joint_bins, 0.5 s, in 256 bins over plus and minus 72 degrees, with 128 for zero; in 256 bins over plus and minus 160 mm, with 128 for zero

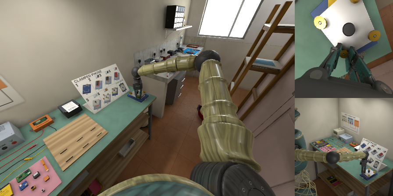R joints 113 47 51 89 107 70 59, 822 -368 56, 0 0 -100, -44 -90 0, 22. Torso joints 595. Base. Camera 124 -46 635, 67 -40 -62, -51 -86 0

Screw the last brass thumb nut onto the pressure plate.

128 128 127 128 129 127 140 30 128 128 128 128
